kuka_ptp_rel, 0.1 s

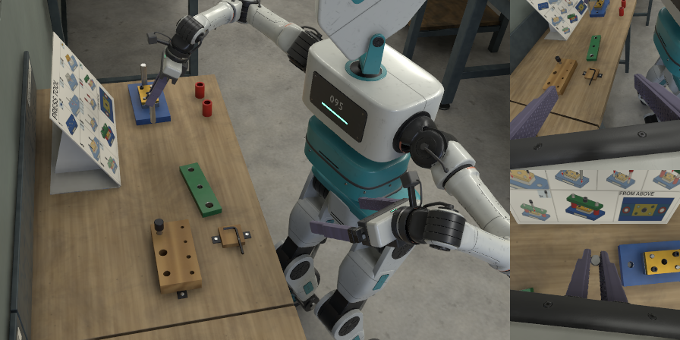R joints 131 94 -120 123 -109 87 59, 420 -480 152, 40 -22 -89, -51 -86 -1, 15. L joints 33 79 0 105 -42 93 -54, 361 277 321, 9 -82 -57, -100 -5 -7, 128. Torso joints 361. Base. Camera 1033 856 1220, -45 -59 -68, -83 56 6

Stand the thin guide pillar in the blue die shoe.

R: PTP_REL {A1 1.69, A2 3.34, A3 -0.95, A4 -1.15, A5 -2.00, A6 0.83, A7 -2.25}
R: GRIP(0.7)
L: PTP_REL {A1 0.03, A2 0.01, A3 -0.08, A4 -0.02, A5 0.00, A6 -0.01, A7 -0.04}
